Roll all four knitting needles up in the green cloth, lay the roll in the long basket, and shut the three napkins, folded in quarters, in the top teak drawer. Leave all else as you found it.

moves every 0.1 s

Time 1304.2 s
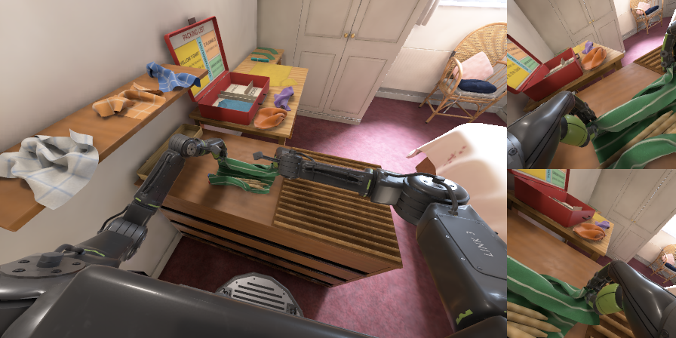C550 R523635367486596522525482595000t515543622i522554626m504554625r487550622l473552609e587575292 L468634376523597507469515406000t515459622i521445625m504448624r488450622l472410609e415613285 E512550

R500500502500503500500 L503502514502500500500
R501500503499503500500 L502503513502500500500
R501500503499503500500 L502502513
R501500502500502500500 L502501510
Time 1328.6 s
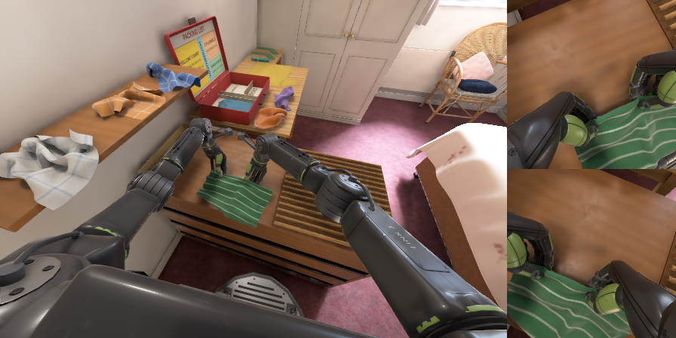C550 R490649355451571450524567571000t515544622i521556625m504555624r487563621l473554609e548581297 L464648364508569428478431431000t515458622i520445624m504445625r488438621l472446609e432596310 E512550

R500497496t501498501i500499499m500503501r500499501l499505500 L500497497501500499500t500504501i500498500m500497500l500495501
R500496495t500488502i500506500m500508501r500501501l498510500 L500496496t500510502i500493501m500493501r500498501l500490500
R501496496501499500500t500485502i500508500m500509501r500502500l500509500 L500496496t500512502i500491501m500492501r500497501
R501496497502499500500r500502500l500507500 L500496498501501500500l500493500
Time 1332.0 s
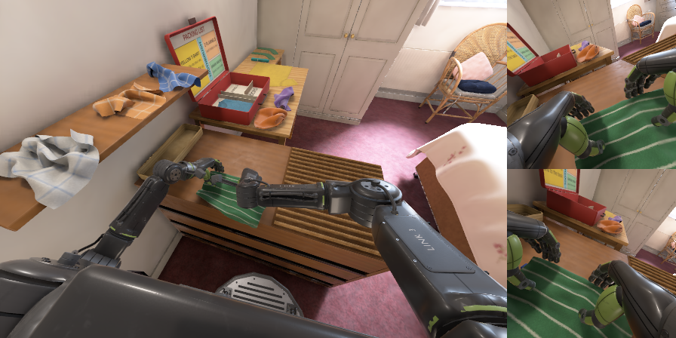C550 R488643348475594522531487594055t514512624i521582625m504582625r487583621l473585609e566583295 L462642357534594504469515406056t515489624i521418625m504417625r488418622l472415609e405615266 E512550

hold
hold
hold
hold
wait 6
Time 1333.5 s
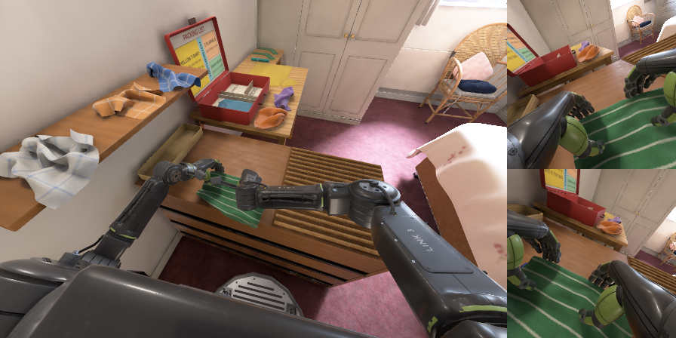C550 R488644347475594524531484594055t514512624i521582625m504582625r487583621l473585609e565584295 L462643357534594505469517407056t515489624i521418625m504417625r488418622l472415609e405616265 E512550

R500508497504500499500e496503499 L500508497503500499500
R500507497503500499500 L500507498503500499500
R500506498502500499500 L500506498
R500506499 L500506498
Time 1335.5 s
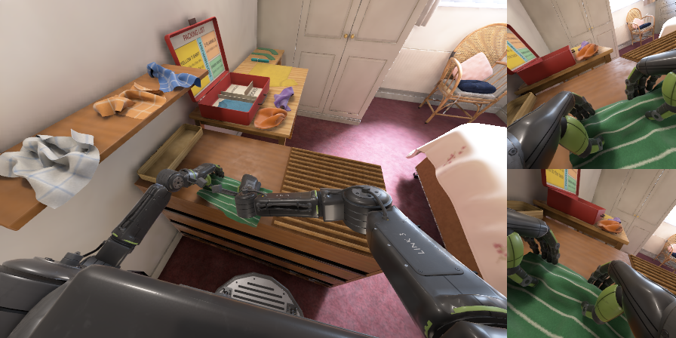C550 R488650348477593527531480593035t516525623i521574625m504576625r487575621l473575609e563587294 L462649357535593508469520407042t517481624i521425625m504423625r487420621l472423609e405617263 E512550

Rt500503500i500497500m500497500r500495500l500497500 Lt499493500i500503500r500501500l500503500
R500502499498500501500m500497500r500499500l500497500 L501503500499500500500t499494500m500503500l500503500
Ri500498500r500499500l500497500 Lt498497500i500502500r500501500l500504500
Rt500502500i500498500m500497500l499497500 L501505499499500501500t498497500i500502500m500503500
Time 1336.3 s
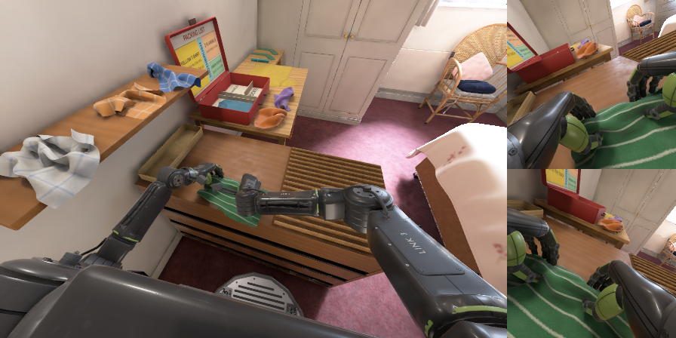C550 R488650348476594525531482594023t516531623i521568625m504572625r488573621l472569609e563587295 L462649357534594505469517407032t518476624i521430625m504426625r487419621l473430609e406617265 E512550

Rr500499500 L501505499499500500500t498495499m500504500l500502500
Li500501500
R501503499498500501500t500502500i500499500l500499500 L501505499499500501500t498495499i500501500m500505499l500502500
L501506499498500501500t498494499i500502500
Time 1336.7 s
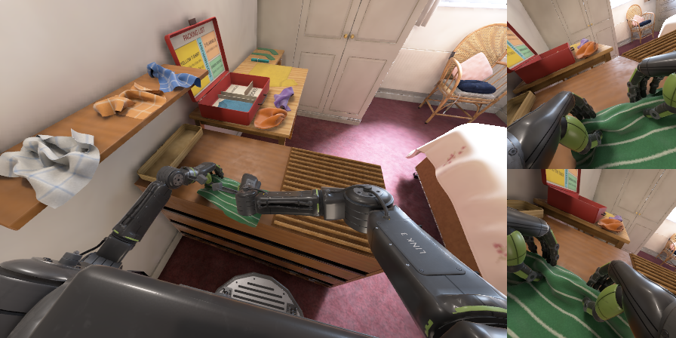C550 R487650348476594525531483594022t516532622i521566625m504570624r488573621l472567609e564587295 L462649357534594505469516406029t517473623i521432625m504427626r487419621l472431610e406617265 E512550

R501503499498500500500
R501503499498500500500t500502500i500499500m500498501r500499500l500499500 Lt499498500i500502500m500505500r500501500l500501500
Rt499500500 Lt499498500m500504500l500502500
Rm500497500l500499500 Lt499499500
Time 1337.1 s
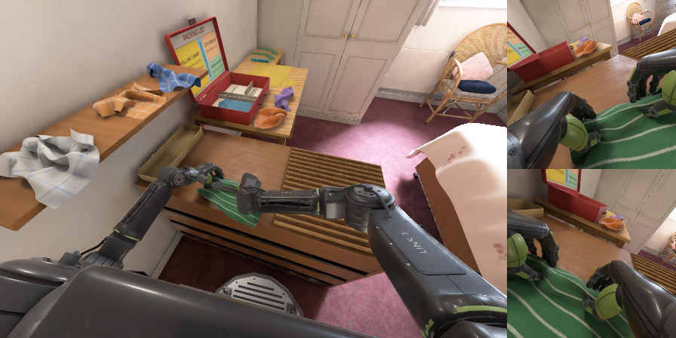C550 R488650348475594523530485594019t516533623i521565625m504570625r488572621l472566609e564587294 L462650357534594504469515406024t516470623i521433625m504429626r487421621l472433610e406617265 E512550

Rt499501500l500499500 Lt499498500i500502499m500505499
Lr500501500l500501500
Rm500497500
Rt500501500
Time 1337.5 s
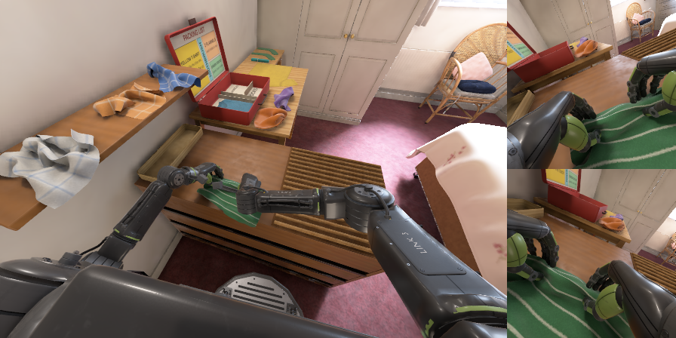C550 R487650348475594523530485594019t516533623i521565625m504569625r488571621l473565609e564587295 L462650357534594504469515406023t516470624i521434624m504430626r487421621l472434610e406617265 E512550

Rl500499500 Li500501500
hold
Lt499497499l501501500
hold
R501503498498501501500 L501502498498500501500
R501503499497501501500i500499500 L501502499497500501500
R501502499496500501500t500502500 L501501499496500501500
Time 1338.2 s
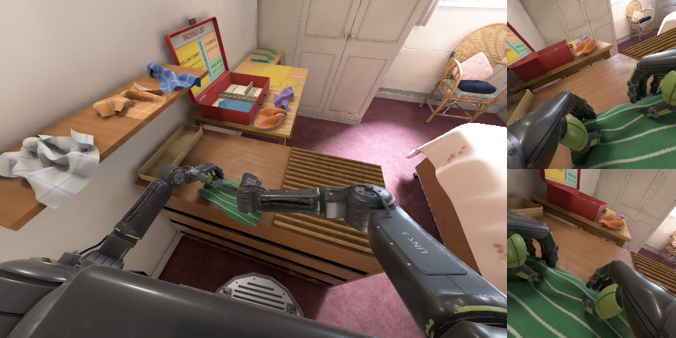C550 R488650348475594522531487594019t516533623i521565625m504569625r488571621l473564609e564587294 L462649357533594502468513406022t516470623i521434625m504430626r487421621l472435610e406616266 E512550

R501501499496500501500 L500500499496500502500i500501500
R501500499495500502500t500503500m500497500 L500500499496500502500
R500500499494500502500i500499500m500496500l500499500 L501499499495500502500
R500499499494500502500 L501498499494500502500i500501500
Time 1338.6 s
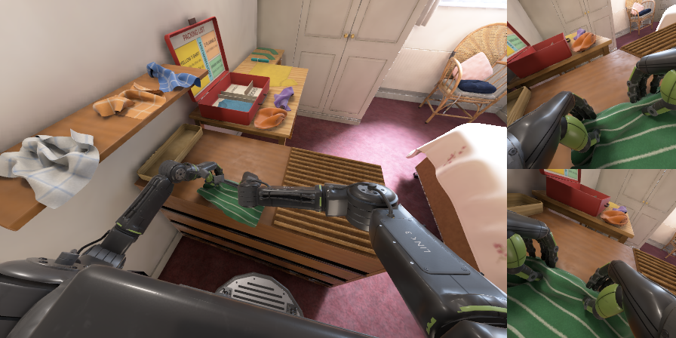C550 R488649347472595514531495595017t516534623i521563625m505568625r488571621l473564609e565586295 L462649357531595495468505405020t516469623i521435625m504431625r487421621l472435610e406616269 E512550

R501499499495500502500i500499500l500499500e501495503 L501498500495500502500
R501499500495500502500t500503499i500498500m500496499l500498500 L501497500495500501500t500498500i500501500m500503500r500501500
R501497500495500502500t500503499 L501496500495500501500t500501501m500502500l500501500
R501497500494500502500t499500500i500499500 L501496501495500502500t500501501
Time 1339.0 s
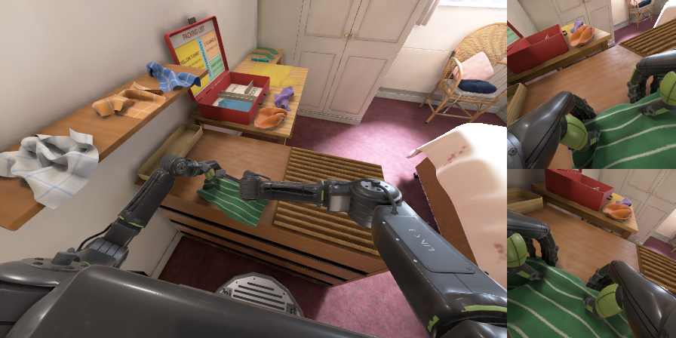C550 R488648347470595507531503595013t516536623i521562625m505564625r488571621l473562609e565583295 L462648357529595487468497405017t515468623i521436625m504434625r488422621l473436610e407614273 E512550

R501497501494500502500 L501496501494500503500m500501500l500502500
R501497501494500502500 L501496500494500502500t500499500i500501500
R502496501494500502500t500501500l500499500 L501497500494500502500m500501500
R502496501494500502500 L501497501494500502500m500501500
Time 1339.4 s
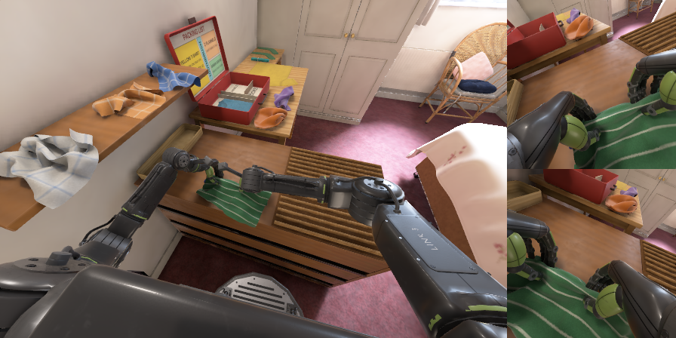C550 R488648347467594498531513594013t515535623i521562625m505563624r488571621l473561609e566582296 L462647357525594478468487406016t515467624i521437625m504435625r488422621l473438610e408613278 E512550

R501496501495500502500 L501496501494500502500t500499500l500501500
R501496501495500502500 L501496500495500502500i500501500m500501500
R501497500495500502500 L501496500496500502500t500499500
R501497500496500502500 L501497500496500501500t500499500m500501500
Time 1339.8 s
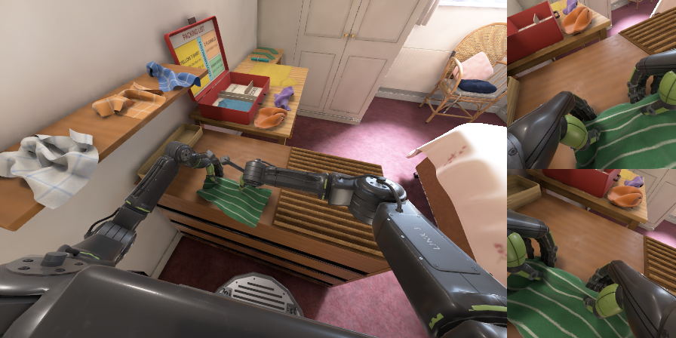C550 R488647348464593490530521593013t515535623i521562625m505563624r488571621l473561609e566582296 L462646357523593471469479407014t516466624i521438625m504436625r488422621l472438610e409611282 E512550

R501497500497500501500 L501498500496500501500t500499500l500501500
R501498500498500500500 Lt500499500i500501500m500501500
hold
L501499499t500499500m500501500l500501500
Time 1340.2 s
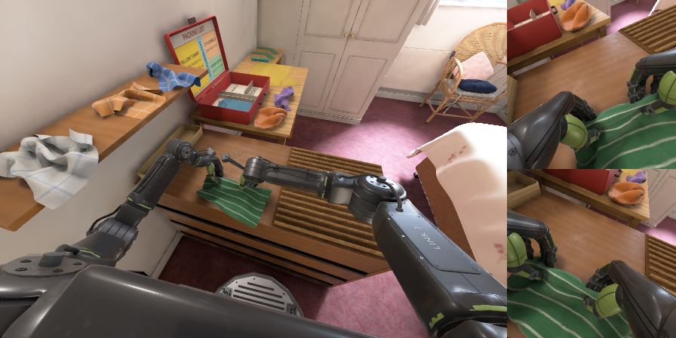C550 R488646348464592488530524592013t515535623i521562625m505563624r488571621l473561609e566581296 L462646357522592469469476408012t516465624i521439625m504437625r488422621l472439610e410611284 E512550

Li500501500
Lt500499500m500501500
hold
Lt500499500i500501500m500501500l500501500
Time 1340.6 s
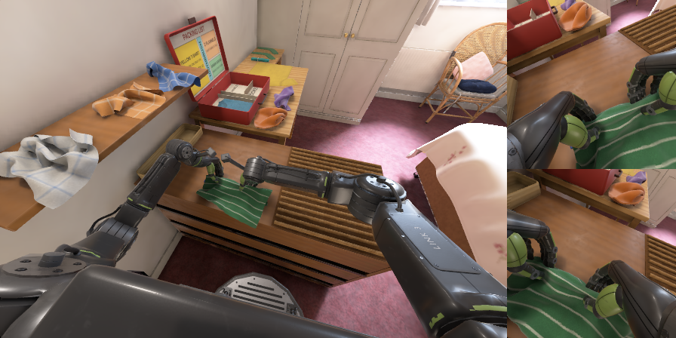C550 R488646348464592488530524592013t515535623i521562625m505563624r488571621l473561609e566581296 L463646357522592469469476408010t516464624i521440625m504438625r488422621l472440610e410611284 E512550

hold
Lm500501500
Lt499499500i500501500l500501500
Lm500501500
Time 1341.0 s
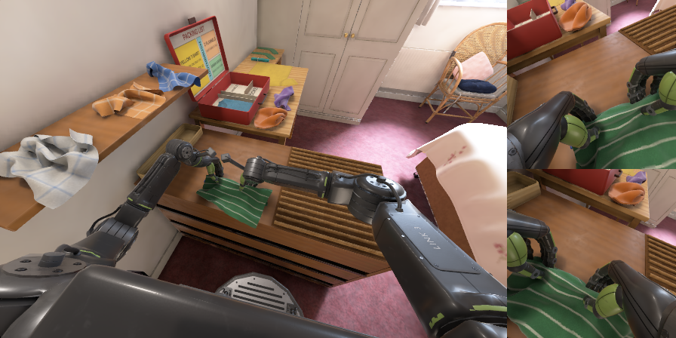C550 R488646348464593488530524592013t515535623i521562625m505563624r488571621l473561609e566581296 L463646357522592469469476408008t515463624i520441625m504439625r488422621l472442610e410611284 E512550

hold
Lt500499500i500501500m500501500l500501500
hold
Rt500499501i500500501m499500501r500498500l500498500 Lt500499500m500501500
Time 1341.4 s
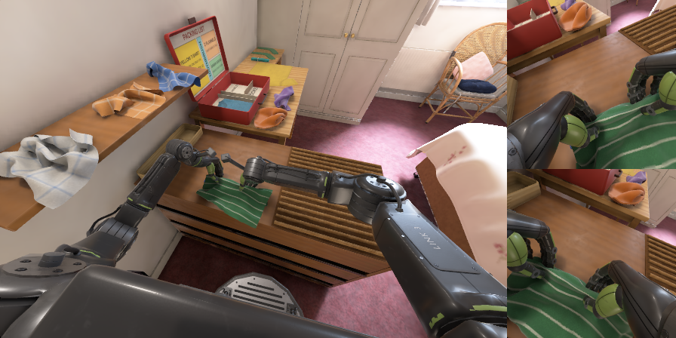C550 R488646348464593488530524592013t515535623i521562625m505563624r488571621l473561609e566581296 L463646357522592469469476408006t515462624i520442625m504440625r488422621l472443610e410611284 E512550

Rt500501501i500497501m499497501r500495500l500495500 Li500501500
Rt500502501i500496501m500496501 Lt500499500m500501500l500501500
Rt500504500i500494500m500495500r500495500l500495500
Rt500505500i500493500m500494500r500495500l500495500 Lt500499500i500501500m500501500
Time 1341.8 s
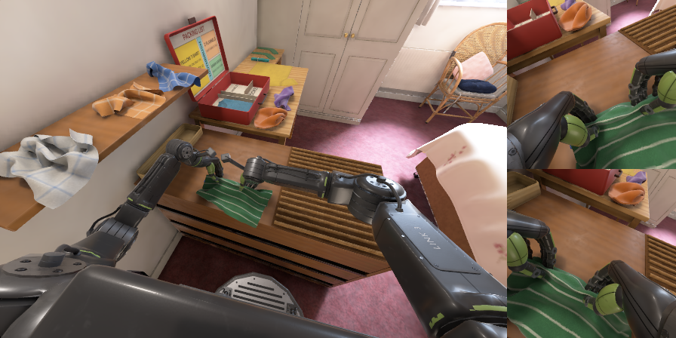C550 R488646348464592488530524592007t515537625i521557626m504559626r488565621l473555609e566581296 L463646357522592469469476408005t515462624i520442625m504441625r488422621l472443610e410611284 E512550

Rt500505500i500493500m500494500r500495500l500495500 Ll501501500
Rt500506500i500492499m500494500r500495500l500495500 Lt500499500m500501500
Rt500508499i500492498m500493499r500495500 Lt500498499i500501500
Rt500505499m500492499r500495500 Ll500501500
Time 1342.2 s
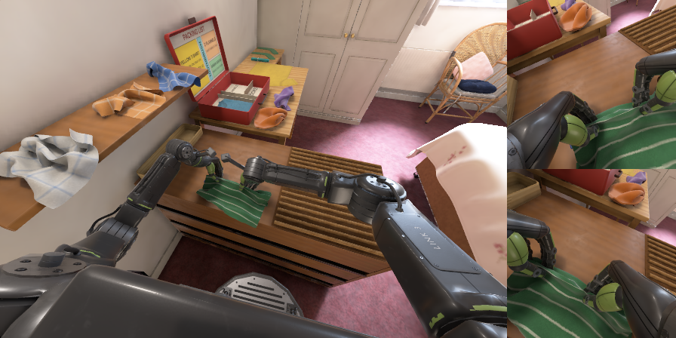C550 R488646348464592488530524592001t515537626i522551626m503554627r488559622l473549609e566581296 L463646357522592469469476408001t516460623i520443625m504443624r488422621l473444610e410611284 E512550

Rt500505498m500492498r500495500
Rt500509497m501497498r500489500 Li500501500
Rt500515496i499493498m501497498 Lt500498500m500500501
Rt501519495i498491497m501497498 Lt500499500
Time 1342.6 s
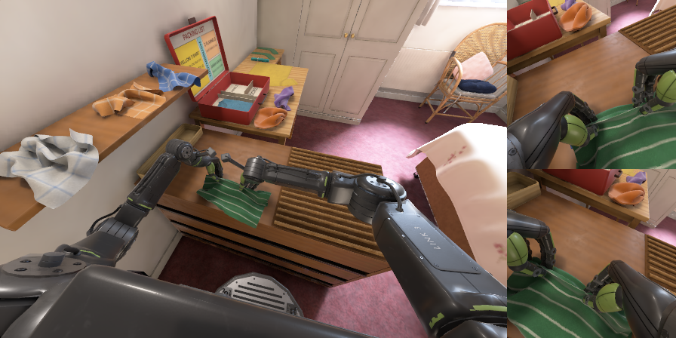C550 R488646348464592488530524592000t515538626i522551626m504552626r487549622l473549609e566581296 L463646357522592469469476408000t516459623i520444625m504445624r488422621l472445610e410611284 E512550

Rt501518494 Lt500498499i500501499
Lt500497499i500503499m500499500r500501500l500501500
Lt500496499
Lt500497499
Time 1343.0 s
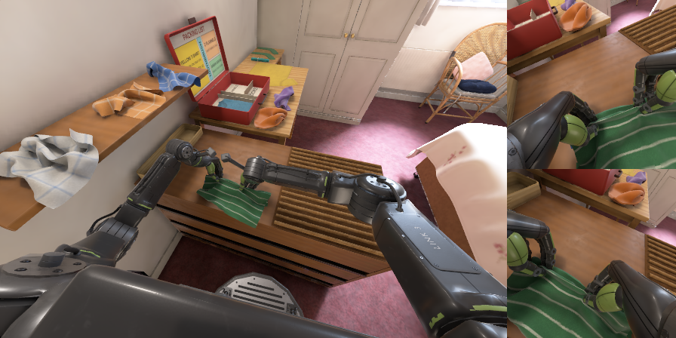C550 R488646348464592488530524592000t515538626i521551626m504552626r488547622l473549609e566581296 L463646357522592469469476408000t516458623i521444625m504445624r488423621l472446610e410611284 E512550

Lt500500501i500501500
Rt501518494m500496498 Lm500499501
R500498499499500501500t502522492i499488495m500495497 L501498499498500501500t500498499i500502499r500501500
R500497499497500502500t502523491i499487495 L501497500497500501500t500496498i500503499m500500501l500501500
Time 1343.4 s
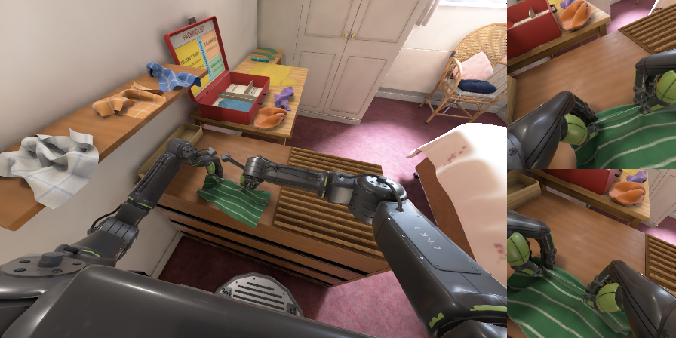C550 R488646348463592487530525592000t514538626i520551626m504551626r488547622l473549609e566581296 L463646357521592467469474408000t516459623i521445625m504445624r488424621l472446610e411610285 E512550

R501496500495500502500 L501496500496500501500
R501495500494500502500 L501494500494500502500
R501495500494500502500 L501494500493500502500
R501496500494500502500 L501496500493500502500
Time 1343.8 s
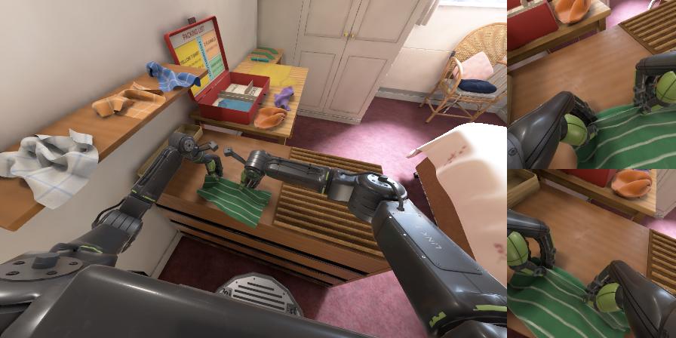C550 R488645348461589478529534589000t514538625i520551626m504551626r488547622l473549609e566581296 L463644357519589459470465411000t515458623i521445625m504445625r488424621l472447610e412609289 E512550

R501497501493500502500 L501498501493500503500
R502498503492500503500 L501499503493500503500
R502499505491500503500e493497501 L502499505492500503500
R503501506491500503500e490497502 L503499506491500503500
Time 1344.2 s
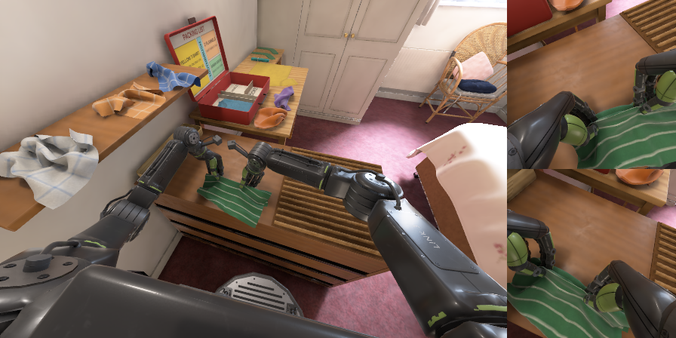C550 R488645349458585469528545585000t514538625i520551626m504551626r488547622l473549609e564580297 L463644358516585450472455415000t515458623i521445625m504445625r488424621l472447609e416606295 E512550

R503501507492501503500 L503500507492500503500r500501500
R503501507494501502500 L503501506493500503500
R503501505496500502500 L503501505495500502500
R503501504497500501500 L502501504497500501500
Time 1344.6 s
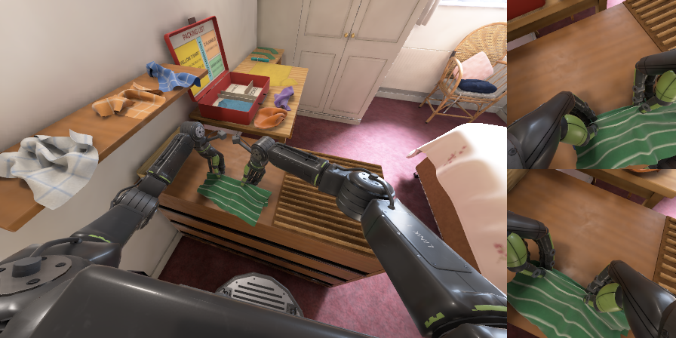C550 R489646352454579460526555579000t514538625i520551626m504551625r488547622l473549609e560580297 L464645361513579440474445421000t515458623i521445625m504445625r488425621l472447610e422603301 E512550

R502502504498500501500 L502502504498500501500
R502502504498500501500 L502503504499500501500r500501500
R503503503 L503503503499500501500
R502503502499500500500 L502503502
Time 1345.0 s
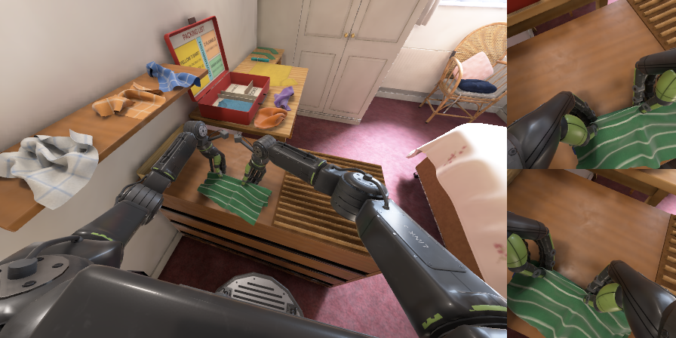C550 R490647353453578458526558578000t514538625i520551626m504551625r488547622l473549609e557580297 L465647363512578438474442423000t515458623i521445625m504445625r488426621l472447609e425601304 E512550

R502502502499500500500 L502502502499500500500
R502501502 L501501502
L501500501
R501499499500500500500
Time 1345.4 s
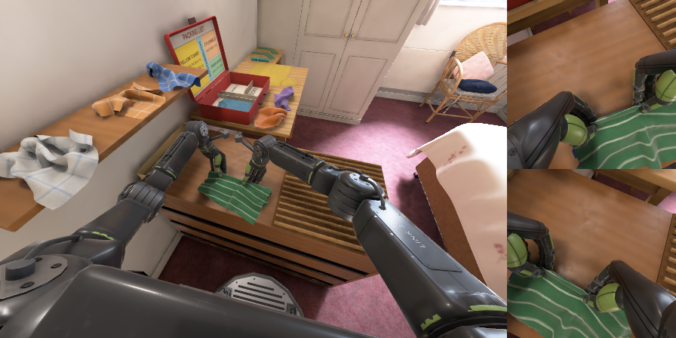C550 R490648354453577457525558577000t514538625i520551626m504551625r488547622l473549609e555581297 L465648364512577437474442423000t515458623i521445625m504445625r488426621l472447609e426600305 E512550

R501499499
hold
hold
hold
hold
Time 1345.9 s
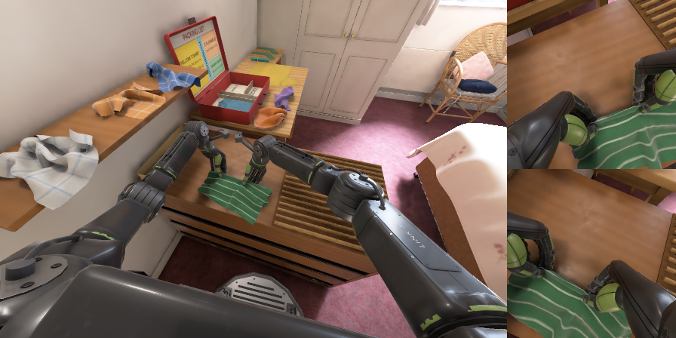C550 R490648355453577457526558577000t514538625i520551626m504551625r488547622l473549609e555581297 L465648364512577438474442423000t515458623i521445625m504445625r488426621l472447609e426601305 E512550

hold
hold
R500498498t502521493i500489496r500501500l499501500 L500498498t500498500r500502500l500499500
R500497497t502512496i501496498m500499499r500505500l499504500 L500497497t500503500i500498500m500497500r500505500l500494500
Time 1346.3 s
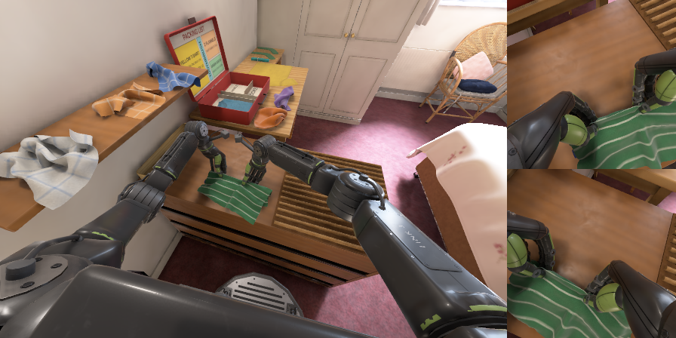C550 R490648354453577457526559577000t514538626i521551626m504551625r488547622l472550609e555581297 L465648364512577438474442423000t515459623i521445625m504445625r488427621l472446609e426601305 E512550

R500496496t501497499i501509500m500509500r500513500l499514500 L500496497t500509501i500494500m500493500r500509500l500493500
R501496497t501499499i500506500m500505500r500508500l500507500 L500495498t500510502i500493501m500493501r500509500l500494500
R501495500502500500500t500488499i499514498m500512500r500513500l500511500 L501495501502500500500t500510501i500493501m500493501r500504500l500491500
R502495504504500499500t500495500i500506499m500504500r500504500l501504500 L502495504504500499500t500507500i500494500m500495500r500499500
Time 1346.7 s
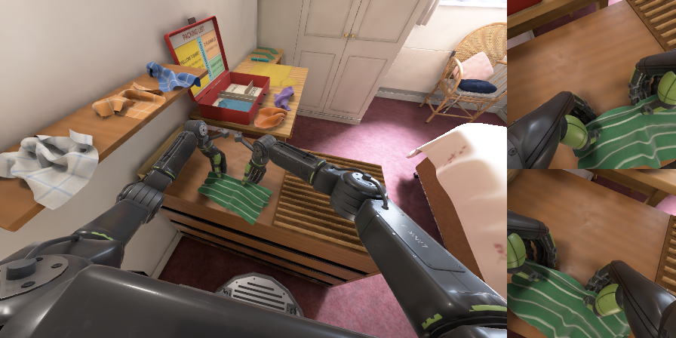C550 R490647354454578458526557578014t515533624i521562625m504562625r488561621l472562609e556580297 L465646364512578439474443422018t515470624i521437626m504436625r488435621l472436610e425601304 E512550

R503495505506500498500t500492500i500507500m500507500r500508500l500508500 L502495505506500498500t500504500m500496500l500493500
R503494504507500498500t500494500i500505500m500505500r500506500l500507500 L502494505508500498500t500504500i500496500m500496500r500496500l500495500
R502492502508500498500i500505500m500505500r500506500l500506500 L502492502508500497500
R500490498508500497500t500495500i500504500m500504500r500504500l500505500 L501490499508500497500t500504500i500496500m500496500r500496500l500496500
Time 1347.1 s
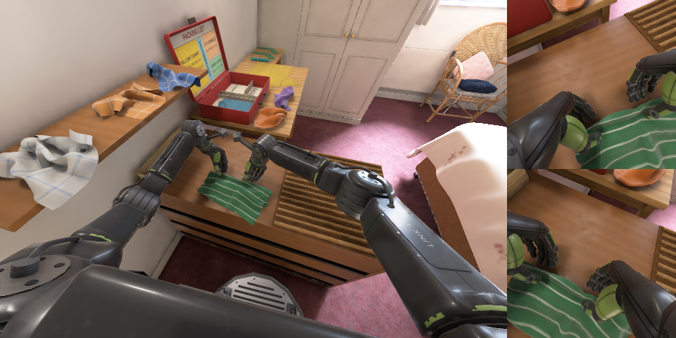C550 R491645357456583466527549583026t515527624i521567625m504567625r488568621l472570609e559579297 L465645366515583447472452417026t515474624i521432625m504432625r488432621l472430610e423602302 E512550

R500488497509500497500i500503500m500503500r500503500 L500487497508500497500
R500487497509500497500t500496500i500504500m500504500r500504500l500504500 L500486497509500497500t500504500i500496500m500497500r500497500l500496500
R500489496509500497500e508492502 L500488497509500497500m500498500
R499491496509500498500t500496500i500504500m500504500r500504500l500504500 L499491497509500497500t500504500i500496500m500496500r500496500l500496500
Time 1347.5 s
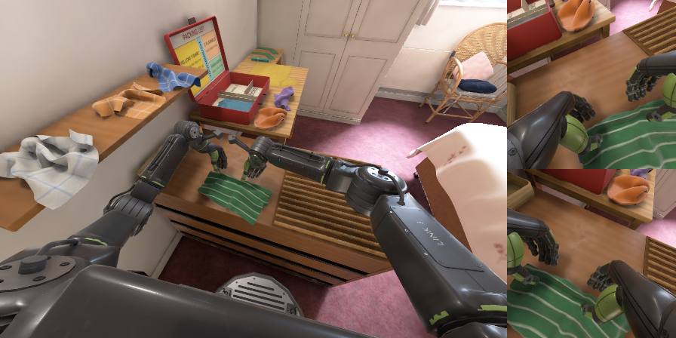C550 R491640356461590479530534589035t515522624i521572625m504572625r488573622l472575609e564576298 L465639366519590460470466411035t515478624i521428625m504428625r488428622l472425610e418604298 E512550

R499494496510500497500m500503500 L499495495510500497500
R499497494511500496500t500495500i500504500m500505500r500504500l500504500 L499497494511500496500t500505500i500496500m500496500r500495500l500496500
R498498491512500496500r500503500 L498498492513500496500m500497500r500497500
R498499490513500496500t500495500i500504500m500505500r500505500l500505500 L498498490514500496500t500505500i500496500m500496500r500496500l500495500
